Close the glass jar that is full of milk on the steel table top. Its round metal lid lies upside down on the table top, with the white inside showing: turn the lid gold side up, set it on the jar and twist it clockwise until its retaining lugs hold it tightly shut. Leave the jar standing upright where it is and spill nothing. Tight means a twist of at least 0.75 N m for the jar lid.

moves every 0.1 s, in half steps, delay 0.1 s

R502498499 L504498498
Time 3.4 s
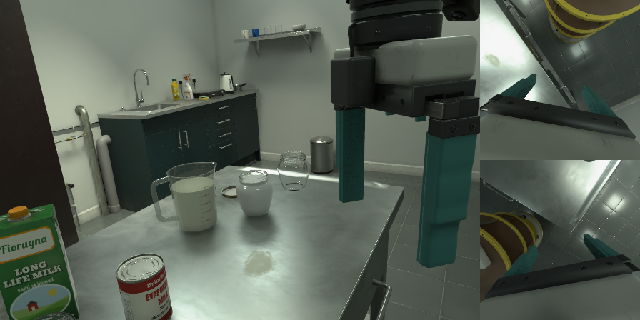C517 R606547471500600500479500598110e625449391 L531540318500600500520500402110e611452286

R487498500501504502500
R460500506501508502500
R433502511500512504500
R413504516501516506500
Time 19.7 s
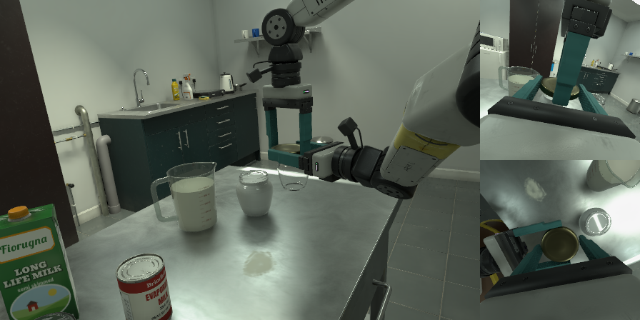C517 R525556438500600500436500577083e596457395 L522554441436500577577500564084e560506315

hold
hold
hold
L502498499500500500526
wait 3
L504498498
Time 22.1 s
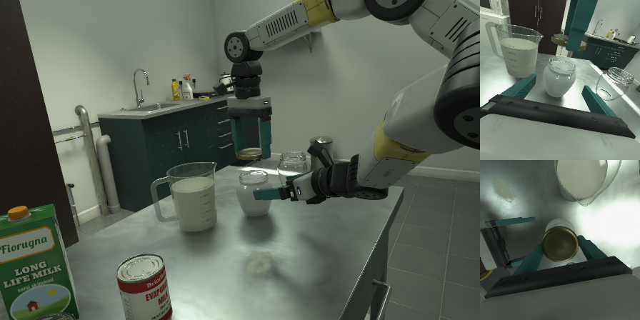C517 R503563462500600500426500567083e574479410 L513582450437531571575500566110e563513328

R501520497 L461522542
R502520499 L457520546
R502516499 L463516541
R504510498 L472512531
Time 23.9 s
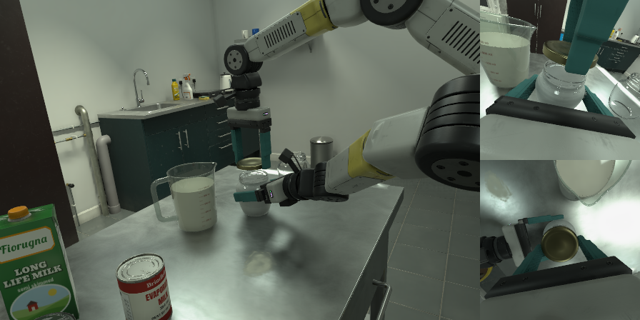C517 R503570462501600501426500567083e573480411 L501588464437531571575500567100e566527340

hold
hold
hold
R504514498
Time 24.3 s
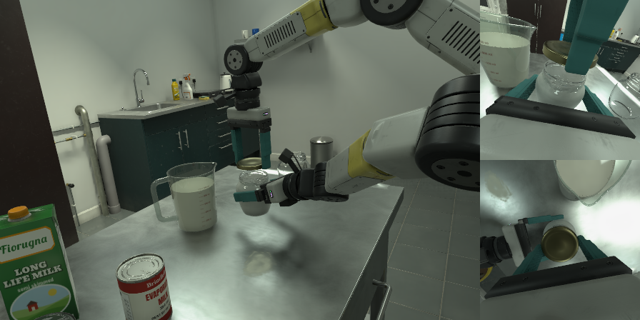C517 R503570462501600501426500567083e573480411 L501588464437531571575500567100e566527340

R504528498
R504528498
R504520498
R504518498
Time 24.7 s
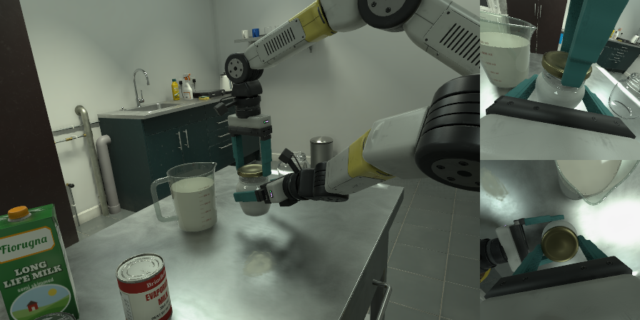C517 R503576462501600501426500567083e572481412 L501588464437531571575500567100e566527340

R502514499
R502508499
hold
hold
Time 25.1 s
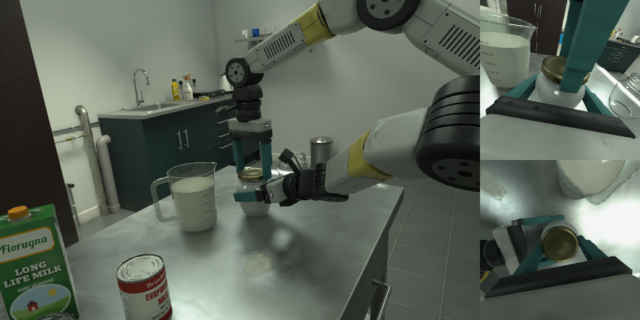C517 R503577461501600500426500567083e572482412 L501588464437531571575500567100e566527341

R502506499501520502500
R504506498501542502500
R504506498500562500500
R504506498500574500500
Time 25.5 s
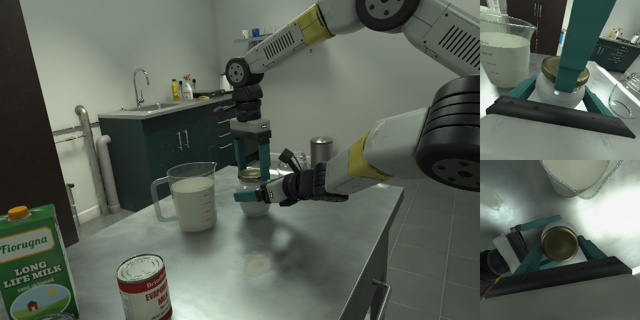C517 R503577461501600500447500585083e571482411 L501588464437531571575500567100e566527340

R504506498501578502500
R504506498500580500500
R504506498500580500500
R504504498500580500500
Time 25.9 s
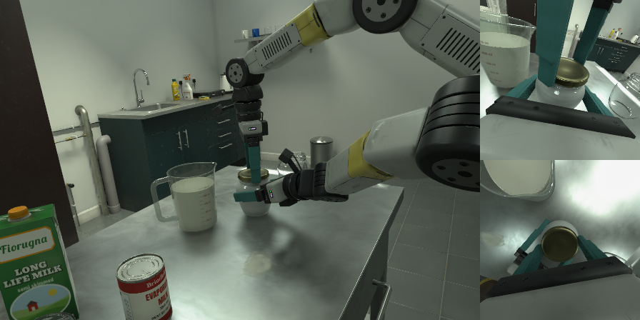C517 R503577461500600500504500600083e569482408 L501588464437531571575500567100e566527340

R504504498500576500500
R504504498500572500500
R504504498500566500500
R504504498500564500500
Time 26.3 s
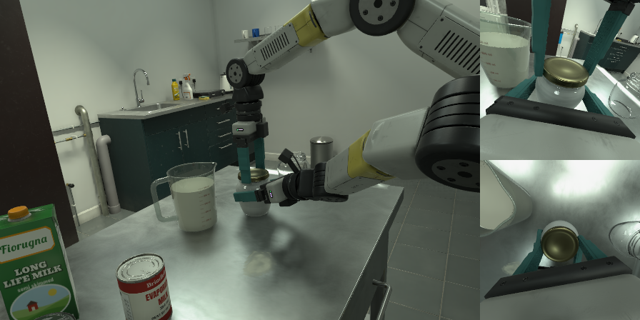C517 R503577461500600499553500585083e567482406 L501588464438531572575500566100e565527340

R504504498500558500500
R504504498500552500500
R504502498500544500500
R504502498500534500500
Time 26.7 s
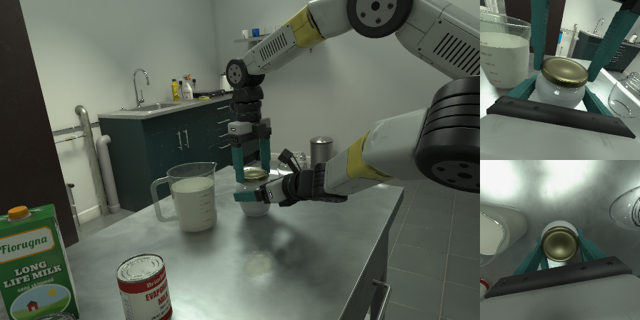C517 R503578461500600499577500563083e565483404 L501588465439531573577500564098e565527339

R501502497500526500500
hold
hold
R504502498500516500522 L500498496500486500514
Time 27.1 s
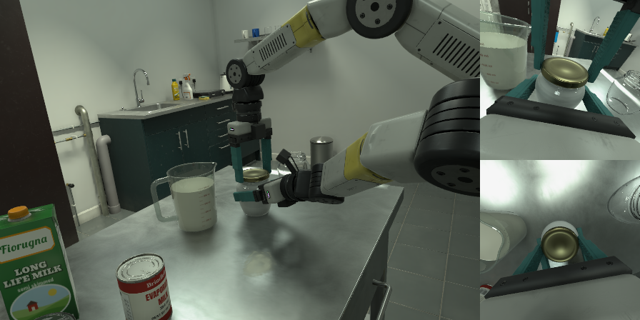C517 R503578461500600500580500560083e565483404 L501588464441531574578500563099e564527338

hold
hold
hold
hold
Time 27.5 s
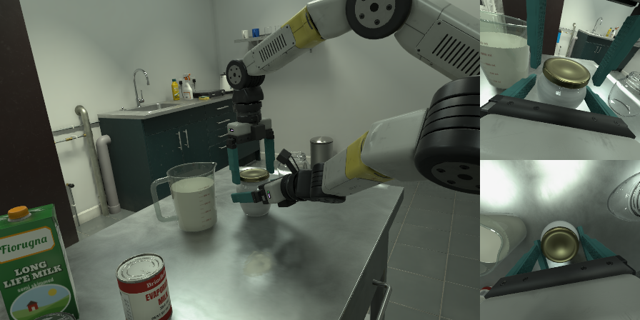C517 R503578461501600499583500556105e565483403 L501588464438531572576500565110e565527340

R501496497
R501494497 L503496494
R504478498 L518488479
R504456498 L535480460
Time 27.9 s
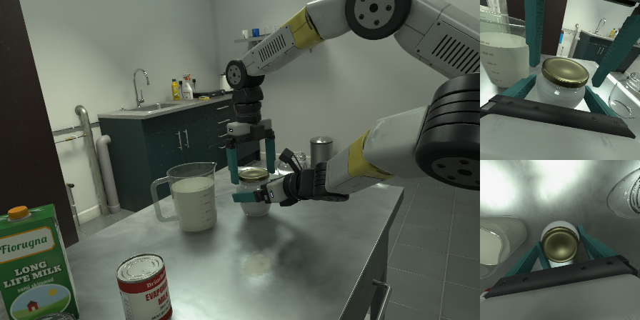C517 R503575461500600499584500554105e565483403 L503587461436531571574500567110e565525339

R504430498 L553466443e489442456
R502414499 L560460435e493432449
R502416499 L553464443e497444456
R504434498 L539472458e499460469
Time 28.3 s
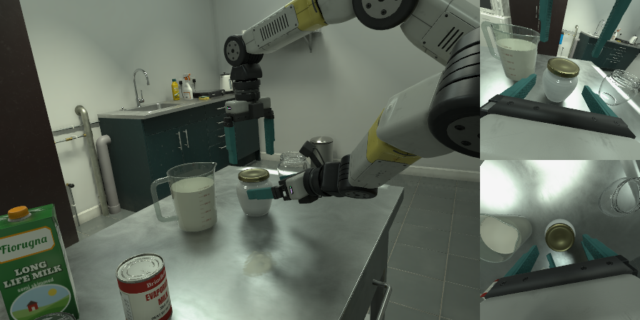C517 R503558461500600500584500554105e568479402 L514580449436531571574500567110e563511328

R504462498 L520484478
hold
L504498498
hold
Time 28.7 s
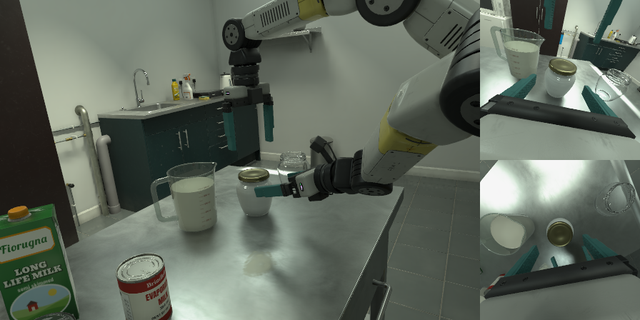C517 R503556461500600499584500554105e568479402 L516579447436531571574500567110e564508326

hold
L502496499
hold
hold
